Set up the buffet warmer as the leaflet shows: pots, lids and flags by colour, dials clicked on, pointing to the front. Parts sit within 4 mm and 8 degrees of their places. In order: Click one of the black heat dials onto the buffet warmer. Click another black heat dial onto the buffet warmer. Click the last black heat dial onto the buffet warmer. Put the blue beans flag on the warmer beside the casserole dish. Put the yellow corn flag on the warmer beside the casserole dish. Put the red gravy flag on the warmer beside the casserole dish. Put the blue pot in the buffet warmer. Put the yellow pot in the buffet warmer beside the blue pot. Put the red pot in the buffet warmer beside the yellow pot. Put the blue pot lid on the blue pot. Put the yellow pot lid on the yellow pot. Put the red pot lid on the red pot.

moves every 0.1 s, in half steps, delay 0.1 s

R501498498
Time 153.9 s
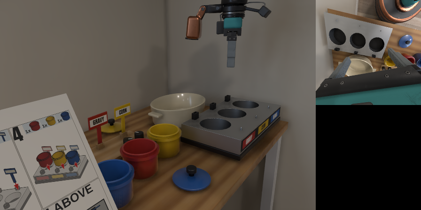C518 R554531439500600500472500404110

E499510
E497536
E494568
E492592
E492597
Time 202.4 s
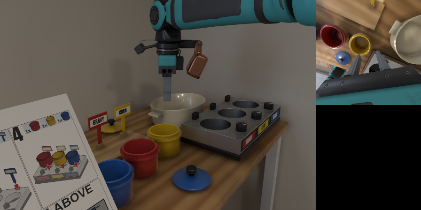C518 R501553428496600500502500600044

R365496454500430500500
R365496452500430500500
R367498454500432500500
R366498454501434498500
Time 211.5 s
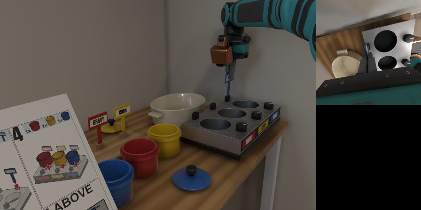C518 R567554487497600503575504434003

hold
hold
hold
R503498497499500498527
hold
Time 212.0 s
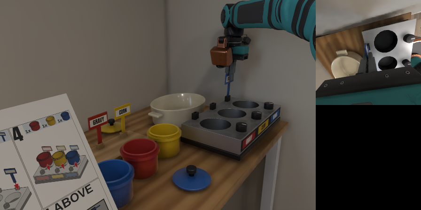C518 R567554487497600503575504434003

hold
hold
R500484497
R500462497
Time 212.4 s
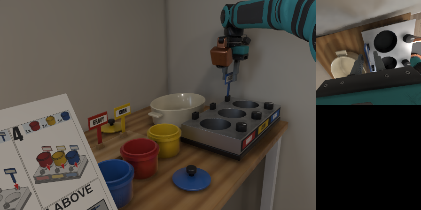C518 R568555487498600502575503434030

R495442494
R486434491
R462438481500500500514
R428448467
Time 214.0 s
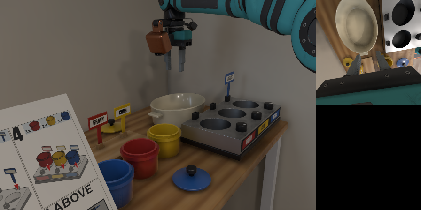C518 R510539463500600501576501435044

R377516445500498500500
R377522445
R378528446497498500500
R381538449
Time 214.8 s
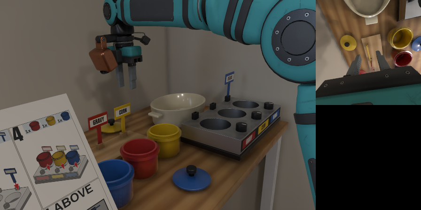C518 R471549447501600500577500436044

R485524492
R496514495
R499508496
hold
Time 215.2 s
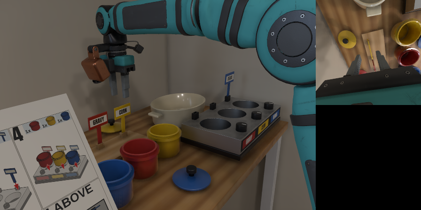C518 R466555445500600500577500436044

hold
hold
hold
R503512497500500500484
R502530496
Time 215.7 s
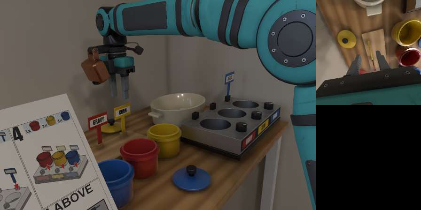C518 R466555445500600500577500436044

R502548496
R502554496
R502550499
R502540499
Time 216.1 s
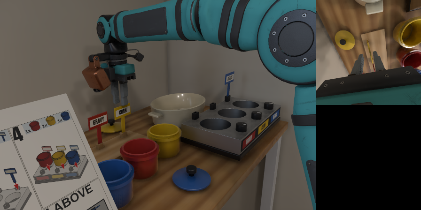C518 R466562444500600500577500436028

R502528499
R502518496
hold
hold
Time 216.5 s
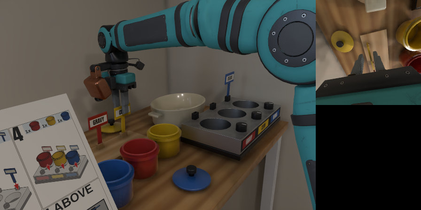C518 R466568445500600500577500436028

hold
R502498499500500500472
hold
hold
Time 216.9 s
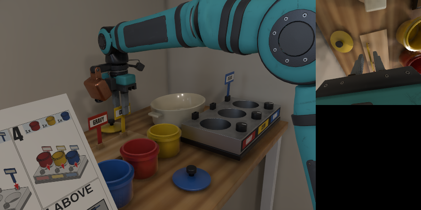C518 R466569444500600500577500436027

hold
R500494497
R500480497
R502460499
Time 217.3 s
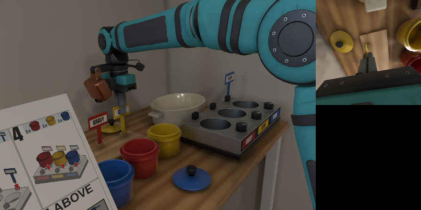C518 R466569445500600500577500436003

R506438498
R514422501
R542418507
R572420515
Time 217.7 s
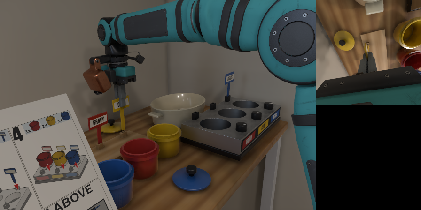C518 R467561445500600500577500436003

R602434522501500502500
R617448525503502500500
R627464527503502500500
R629472530
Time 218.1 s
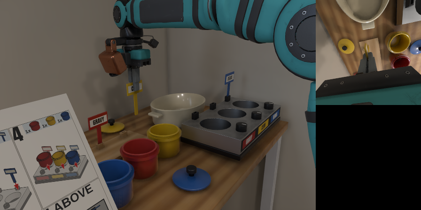C518 R481550448499600500577501436003

R631478531503502500500
R632482529
R632486529
R633488529500502500500
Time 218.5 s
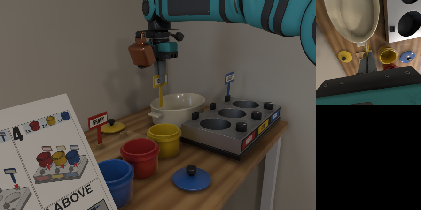C518 R502546454498600501576502435003

R634490530500502500500
R634494530
R632494531503502500500
R628498529
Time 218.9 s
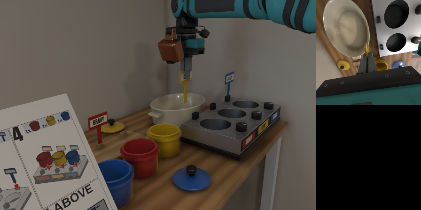C518 R524545459498600501575502434003

R612500525
R590504517
R559506512
R535508507
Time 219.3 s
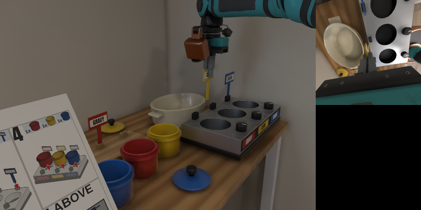C518 R544545464497600502575503434003

R515510502
R507508499
R503504497
hold
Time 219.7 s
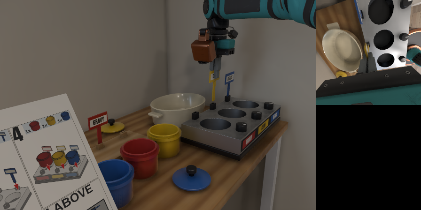C518 R548547465498600502575503434003

hold
hold
R500500497
R500502497
R500506497
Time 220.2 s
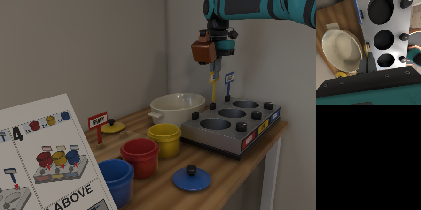C518 R548547465498600502575503434003

R502508499502500499500
R502510499
R502510499
R502508496
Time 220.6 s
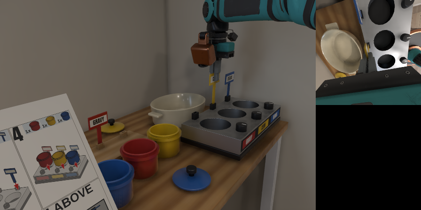C518 R548549465498600502575503434003

R502508496
R503510497
R503510497
R503510497
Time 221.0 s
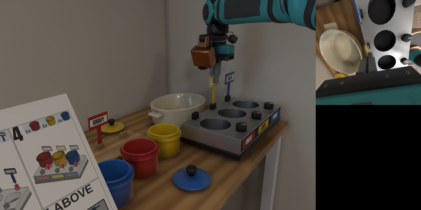C518 R548551465498600503575503434003

R503510497
R503510497
R503510497
R503508497
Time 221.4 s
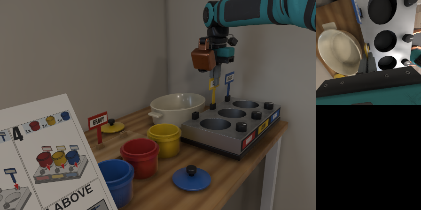C518 R548553465498600503575503434003

hold
hold
hold
R503498497500500500527
hold
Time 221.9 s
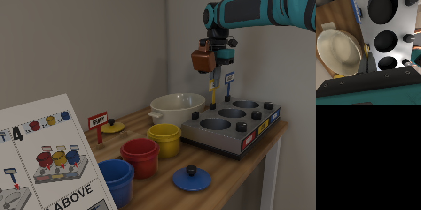C518 R548554465498600503575503434003

hold
hold
R500494497
R500474497
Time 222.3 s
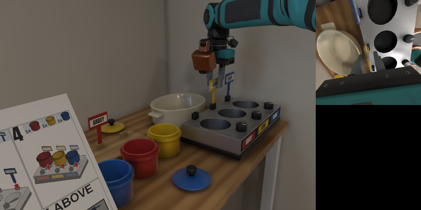C518 R548554465498600503575503434030

R499450496
R486434491
R470432484500500500514
R435442472
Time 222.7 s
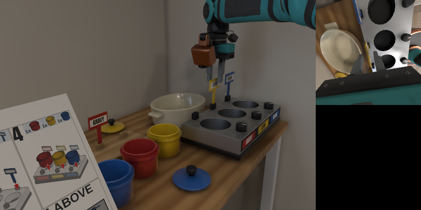C518 R547549464498600503575503434030

R405452459
R381464450
R372474445499498498500
R370482444
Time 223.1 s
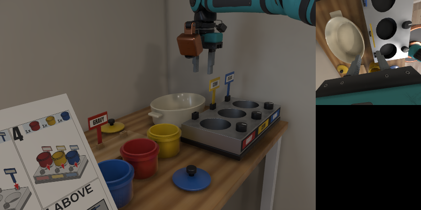C518 R534540459498600503575503434044

R368488443
R368492443
R368496442498498501500
R366500444
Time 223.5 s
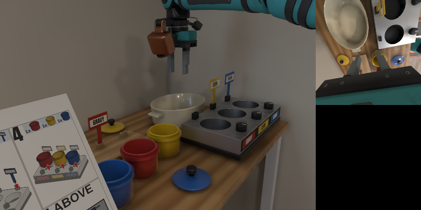C518 R512538450500600502575502434044

R367504444
R367508443498498501500
R367512443
R367518443
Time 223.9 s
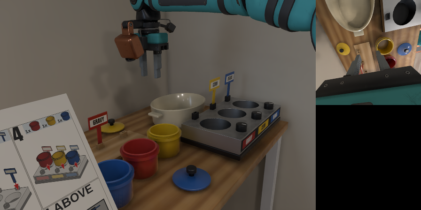C518 R490539441500600501576501435044

R368524444497500500500
R371534444
R377542447
R396550454498498501500
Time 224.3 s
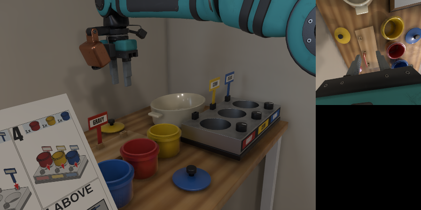C518 R468543432501600501576500435044

R416552463
R448546476
R470536486
R488524492
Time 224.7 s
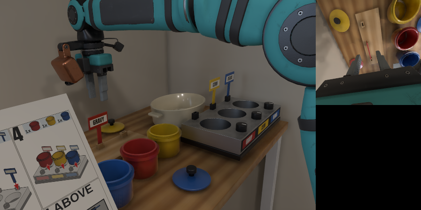C518 R452551426501600500577500436044

R496514495
hold
hold
hold
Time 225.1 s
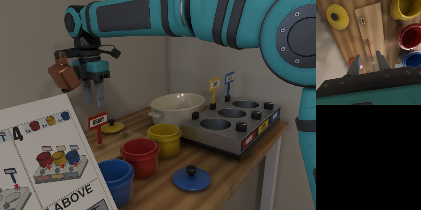C518 R450555425500600500577500436044

hold
R500514497500500500484
R502532499
R502548499
R503554497
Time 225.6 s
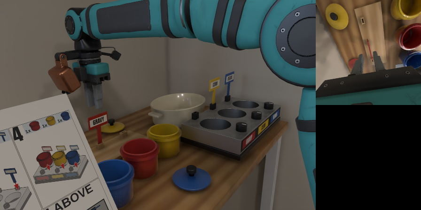C518 R450557425500600500577500436028

R503550497
R502542496
R500528497
R500518497
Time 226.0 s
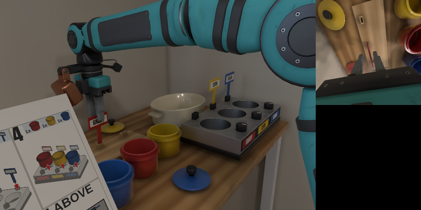C518 R451566425500600500577500436028

hold
hold
hold
R502498499501500502472
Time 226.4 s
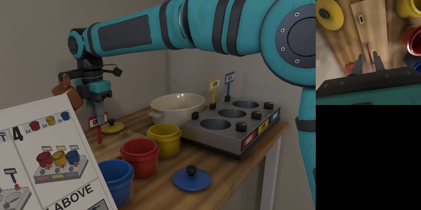C518 R450569425500600500577500436028

hold
hold
hold
R500494497
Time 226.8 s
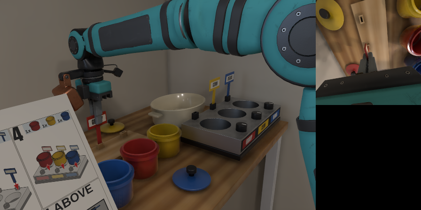C518 R450569425500600500577500436003

R502478496
R503458497
R513436500
R529422504
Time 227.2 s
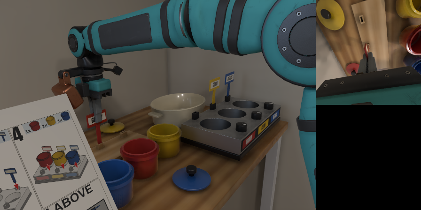C518 R451567425500600500577500436003

R559418511
R589422517500502500500
R614434522
R627448524502502499500
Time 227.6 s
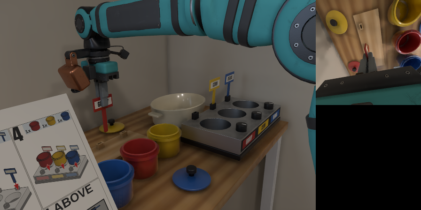C518 R458554427499600500577501436003

R633462527503502500500
R635470527
R638476527
R638482527503502500500
